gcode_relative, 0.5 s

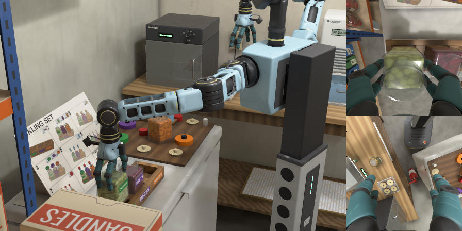R 347 -217 358, 0 0 -100, 0 100 0, 112, tips 19 -66 131, 19 66 131, -19 66 131, -19 -66 131. L 153 743 143, 0 0 -100, 36 -93 0, 72, tips 19 43 130, 19 -45 131, -19 -45 131, -19 43 131. Base. Camera -855 1550 905, 62 -67 -40, -73 -68 0

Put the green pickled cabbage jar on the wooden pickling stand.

T1 G91 G1 X0.3 Y0.1 Z-0.1
T2 G91 G1 X0.1 Y0.4 Z-32.7 A0.0 B0.0 C0.0 S57.5
